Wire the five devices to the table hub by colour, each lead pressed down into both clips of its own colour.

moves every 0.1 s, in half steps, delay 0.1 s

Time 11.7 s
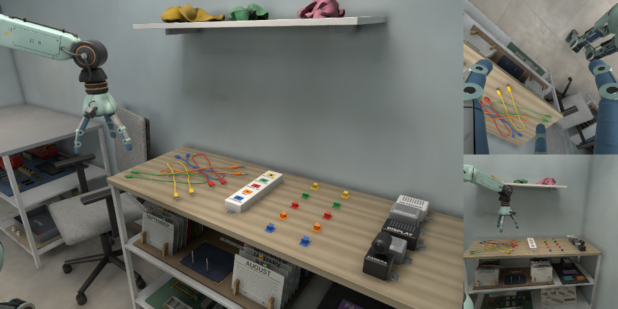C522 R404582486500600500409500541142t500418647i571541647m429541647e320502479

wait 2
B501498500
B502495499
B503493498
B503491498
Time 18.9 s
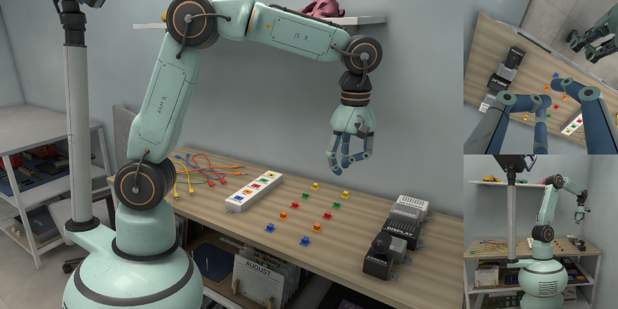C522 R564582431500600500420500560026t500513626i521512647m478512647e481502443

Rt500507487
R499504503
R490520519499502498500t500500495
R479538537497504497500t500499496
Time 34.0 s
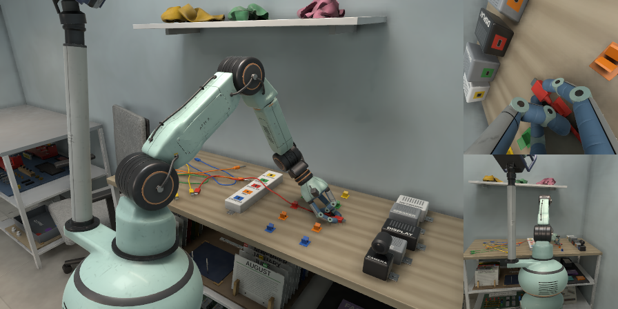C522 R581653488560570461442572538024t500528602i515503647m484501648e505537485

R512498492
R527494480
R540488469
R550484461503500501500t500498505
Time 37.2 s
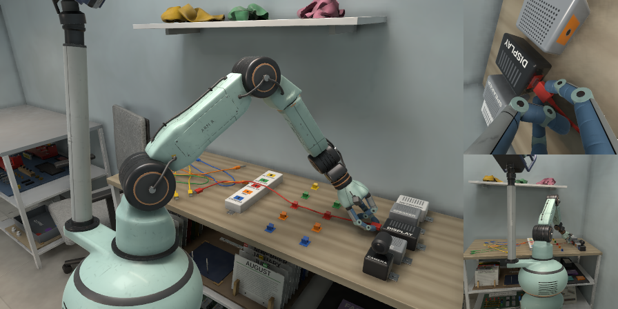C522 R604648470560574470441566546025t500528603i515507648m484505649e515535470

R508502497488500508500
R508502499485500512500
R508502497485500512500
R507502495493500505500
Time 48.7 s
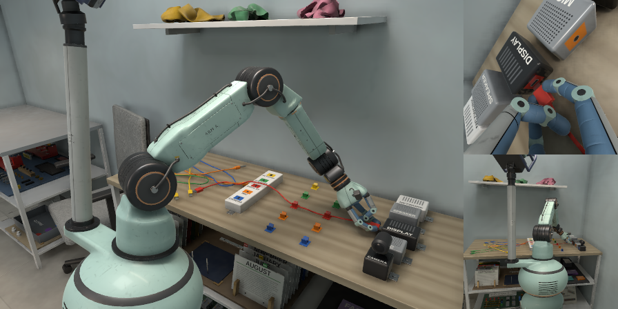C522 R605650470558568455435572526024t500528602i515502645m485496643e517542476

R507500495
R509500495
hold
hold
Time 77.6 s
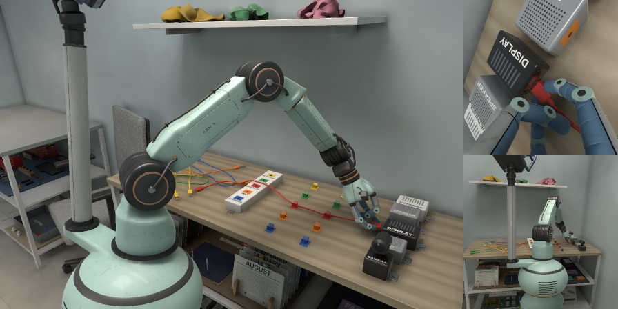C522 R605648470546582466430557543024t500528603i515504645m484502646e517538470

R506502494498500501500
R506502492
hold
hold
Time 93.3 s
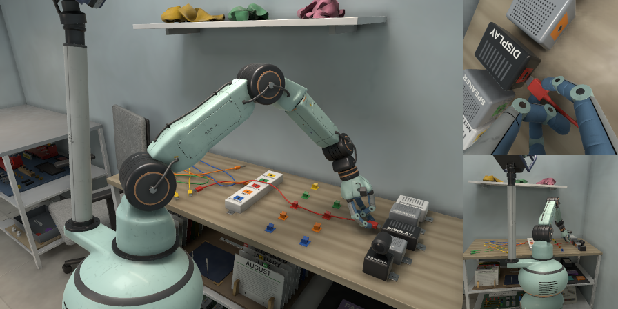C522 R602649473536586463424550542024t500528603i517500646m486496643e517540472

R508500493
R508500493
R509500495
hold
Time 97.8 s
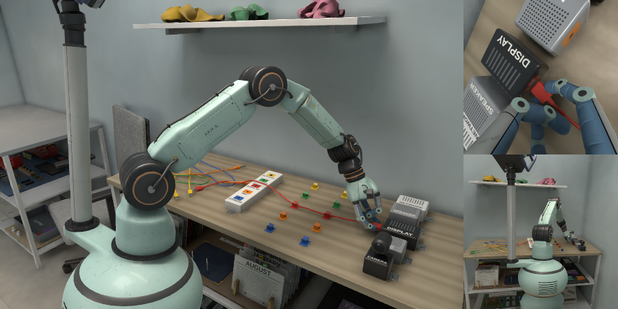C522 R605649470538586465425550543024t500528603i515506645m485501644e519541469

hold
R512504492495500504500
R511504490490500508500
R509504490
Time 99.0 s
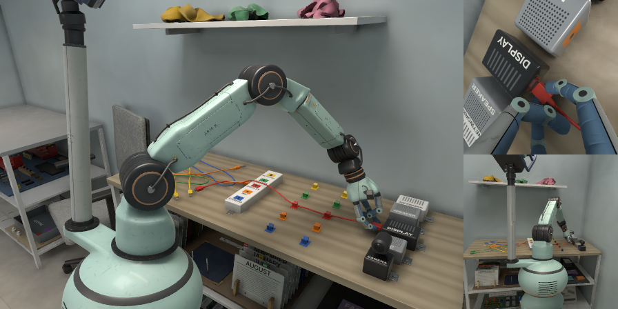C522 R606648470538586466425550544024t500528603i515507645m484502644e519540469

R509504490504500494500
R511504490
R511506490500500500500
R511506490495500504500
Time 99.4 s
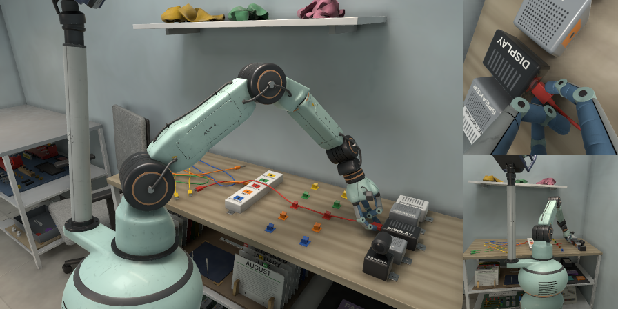C522 R606648470540586468426551544025t500528603i515507645m485502644e518539469

R511504490489500506500
R511504488
R511504488500500500500
R511502488505500496500
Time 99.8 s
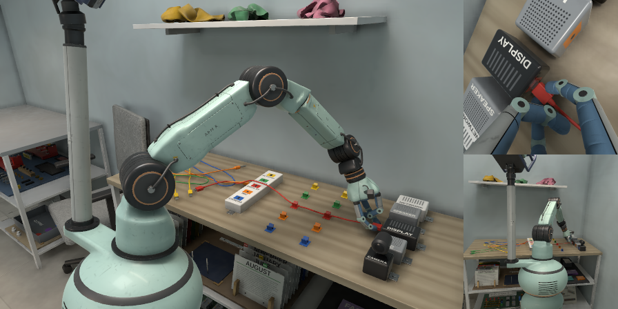C522 R606649470537586464425550542025t500528603i515507646m484502644e519541469

R511502488508500493500
R511502490503500497500
R511504490498500501500
hold
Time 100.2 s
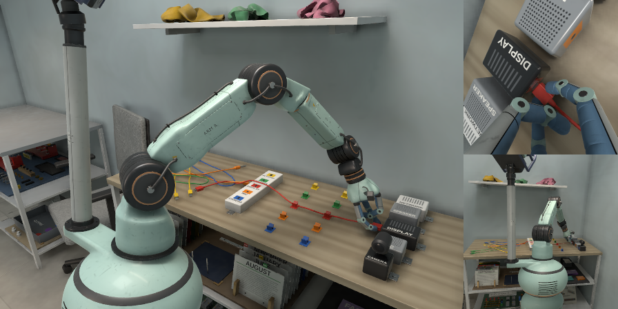C522 R606648469539586468426551544025t500528603i515508646m484503644e519540469

hold
R511504488498502501500
R511504488496502501500
R511502488499500498500
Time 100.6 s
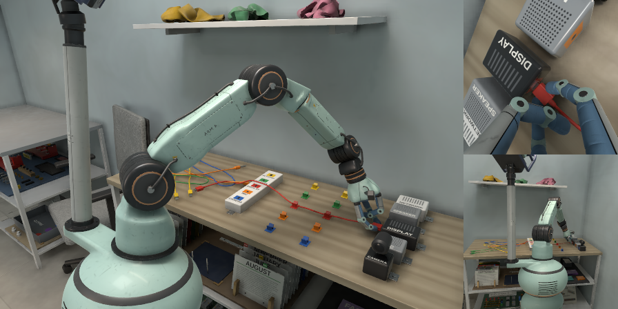C522 R606649469538586467425550543025t500528603i515508646m484503644e519540469

R511502488503500497500
R511502488499500498500
R512504487496500501500
R513504489498500501500
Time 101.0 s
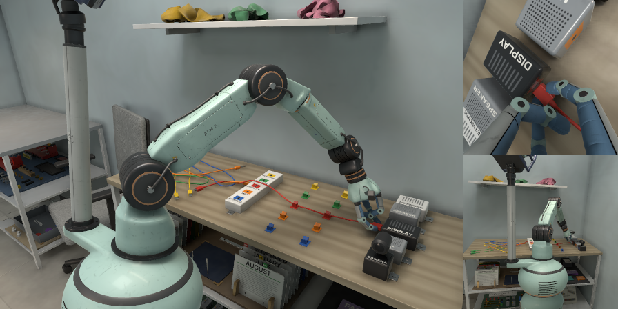C522 R606648469539586467425551543025t500528603i514509646m484503644e519540469

hold
R511502488501500497500
hold
hold
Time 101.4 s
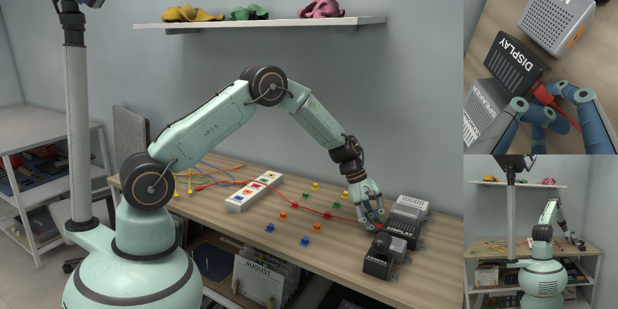C522 R607648469539586467425550543025t500528603i514509646m484503644e519541469

hold
R509502490
R507502491
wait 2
Ri510506500m490506499
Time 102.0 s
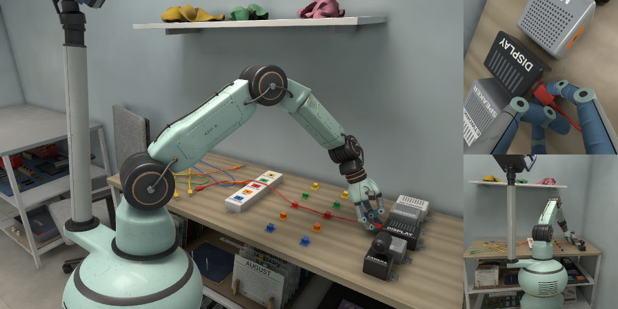C522 R607648469539586467425551543025t500528603i514509646m484503644e519540469

Ri511506499m490506498
Ri510506498m490506498
Ri507504500m491506500
Ri500500502m499504503
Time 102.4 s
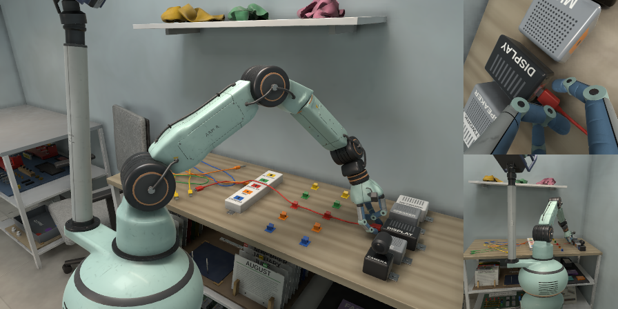C522 R608649467539586467425551543039t500528603i524514644m475509642e520541468

Ri497498502m503502504
Rm505501503
Rm504500502
Rm503500501
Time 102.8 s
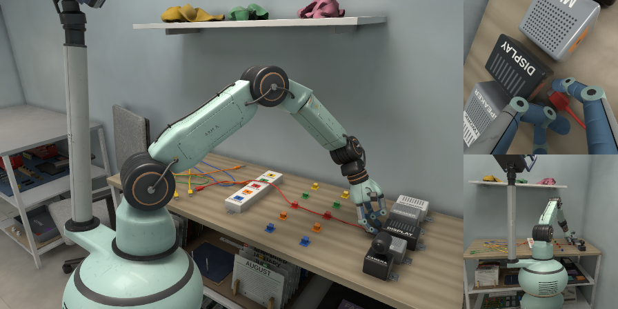C522 R608649468539586466426551543038t500528603i522513646m476512646e519541468

hold
hold
hold
R489488510497508491500
R473478520495514480500
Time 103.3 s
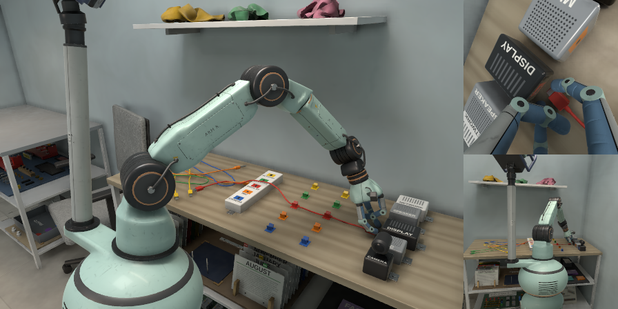C522 R607648468540585466426552544036t500528603i522513646m478512647e519541468

R460480531497512480500
R453488536497508486500
R452492538497506491500
R452492538497506492500
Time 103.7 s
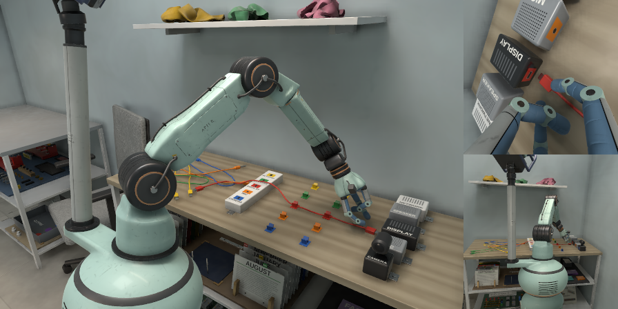C522 R599644474547579460437562548036t500528603i522513646m478512647e513536473

R457492534497506492500
R467494527500504494500
R481498513
R495500504500502500500
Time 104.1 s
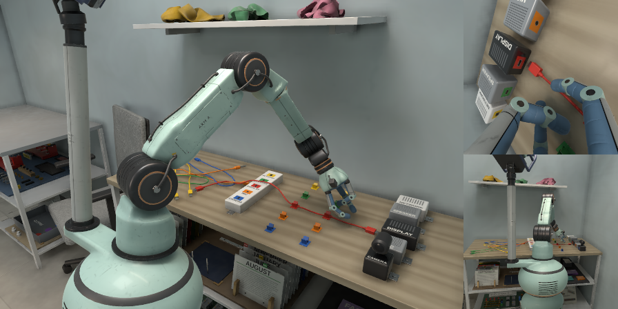C522 R590643481550576458442565549036t500528603i522513646m478512647e508533478

hold
R500500500
R501500497
R516506486
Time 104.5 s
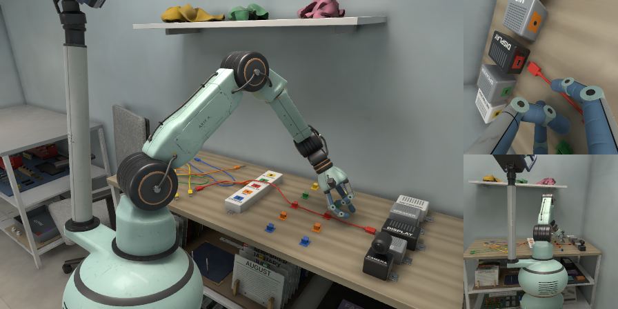C522 R590643481550576458443565549036t500528603i522513646m478512647e508533478

R530512472
R537516466501498502500
R535516468
R526518476
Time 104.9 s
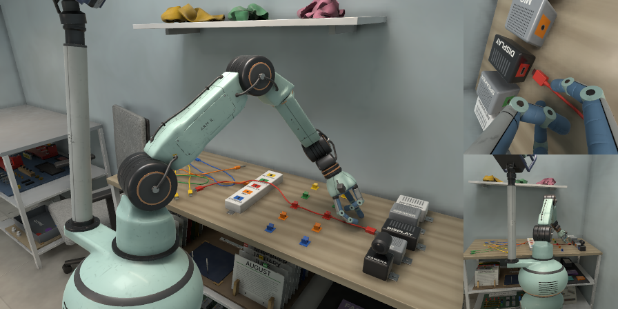C522 R597645475549576458442565549036t500528603i522513646m478512647e511535476

R517522483
R513524489
R508524493
R504514499
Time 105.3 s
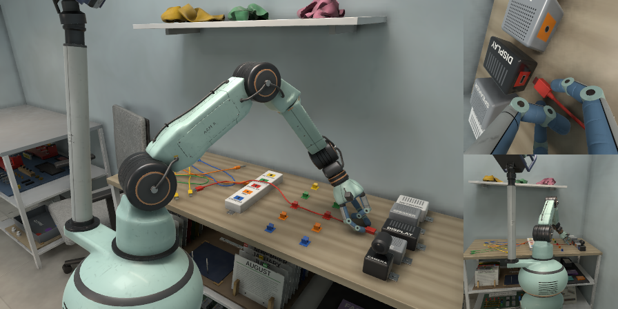C522 R600650472549576458442565549036t500528603i522513646m478512647e515539475

R500504500
Ri499500501m500502500
Ri499501502m499503500
Ri490496501m509497500
Ri488495501m514494499
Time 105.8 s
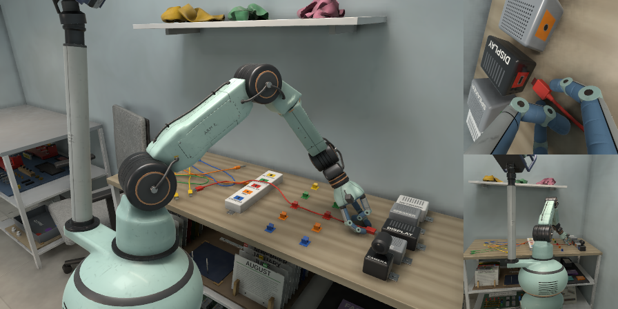C522 R600651472550576458442565549035t500528603i520511647m479512646e516540475

Ri488495500
Ri485494497
Ri483496495
Ri484497495
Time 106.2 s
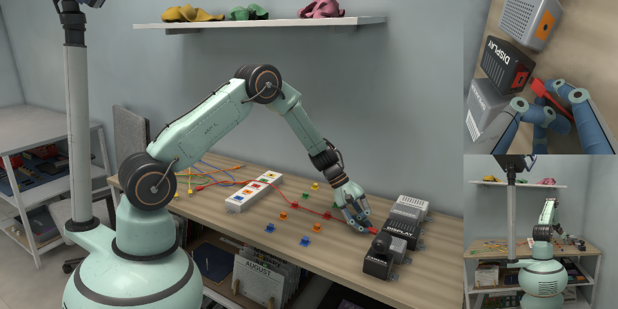C522 R600651472549576458442565549026t500528603i515506650m483507649e516540475

Ri486498495m512499496
hold
Ri487499495
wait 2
R500486500
R500472500
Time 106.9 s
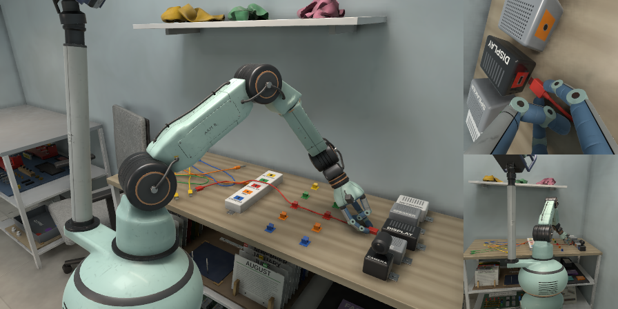C522 R600651472549576458442565549026t500528603i514505650m482507649e516540475

R500464500
R502466499
R502480499
hold
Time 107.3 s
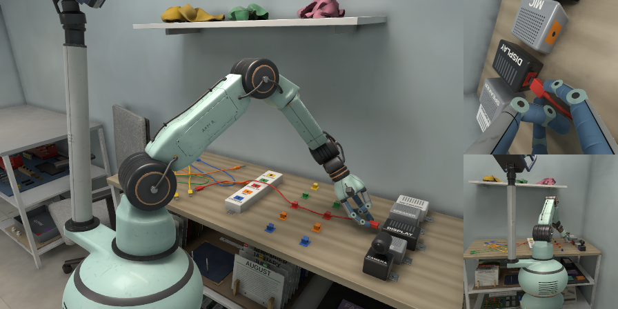C522 R600645472549576458442565549026t500528603i514505650m482507649e513536474

hold
hold
Ri487496493m519493491
Ri486495492m520492490
hold
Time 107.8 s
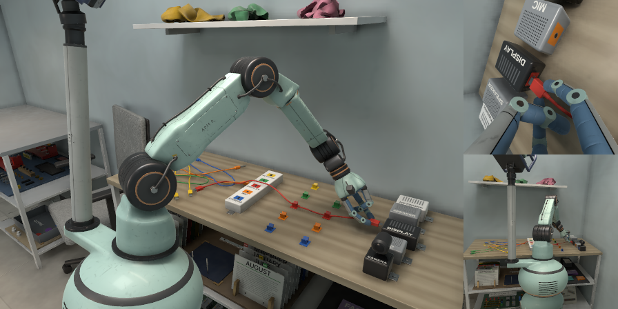C522 R601644472549576458442565549026t500528603i514505650m482507649e513536473

Ri484498493m517496492
hold
Rm516498493
Ri483499493
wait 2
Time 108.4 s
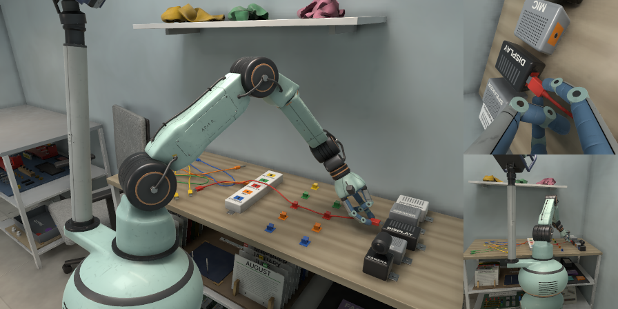C522 R601644472549576458442565549024t500528603i516502649m484503647e513536473

R500516500
R500532500
R500536500
R498530501
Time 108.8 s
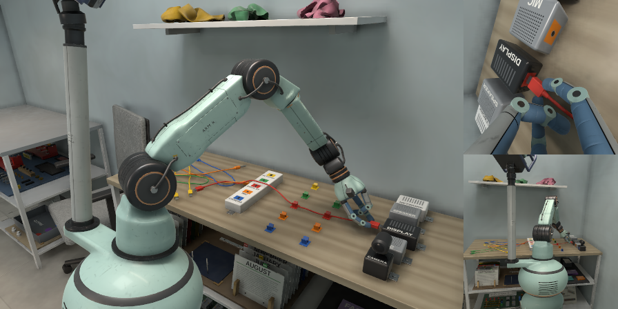C522 R601647472549576458442565549024t500528603i516502649m484503647e514538474

R498516501
hold
hold
R500500500i506503500m495503500
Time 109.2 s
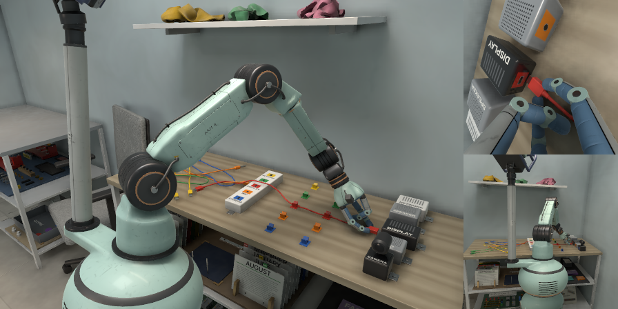C522 R601651472550576458442565549024t500528603i516502649m484503647e516540475

Ri511506500m490506500
Ri513507500m488507500
Ri507506500m492505500
Ri498503499m501502500
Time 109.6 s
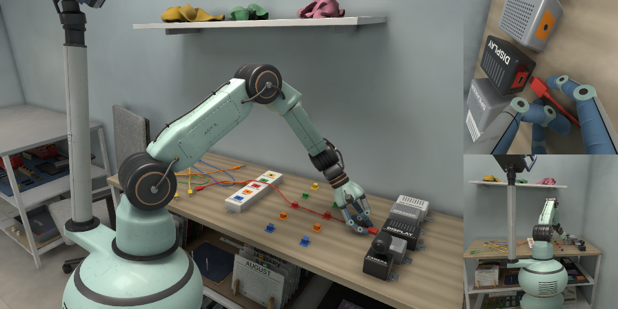C522 R601651472549576458442565549037t500528603i524507649m476508647e516540475

Ri491503499m506500500
Ri486503498m508499500
Ri486502497m507499499
Ri490501498m502499500
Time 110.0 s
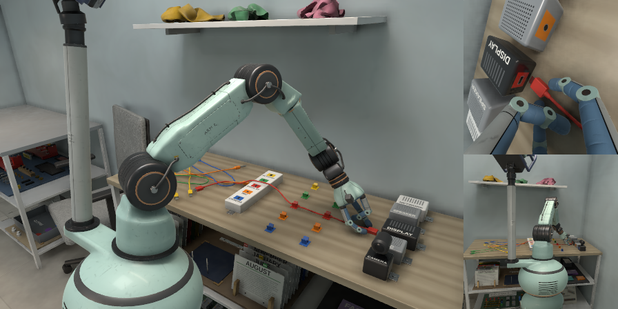C522 R600651472549576458442565549033t500528603i518510647m479510647e516540475

Ri498498500
Ri506497502m498500500
Ri509498502
hold
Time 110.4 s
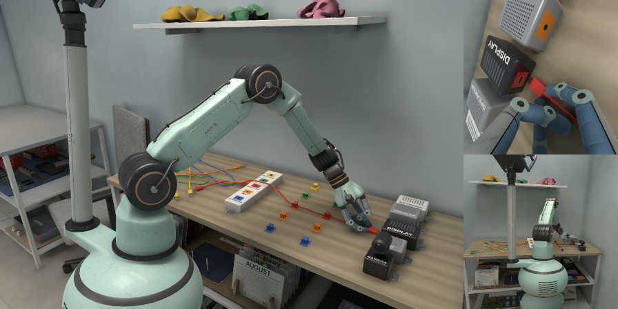C522 R601651472549576458442565549027t500528603i512509647m481509647e516540475

Ri505501501
Ri502502500m500501500
R499498498i502502499
R501498496i502503499m500501500
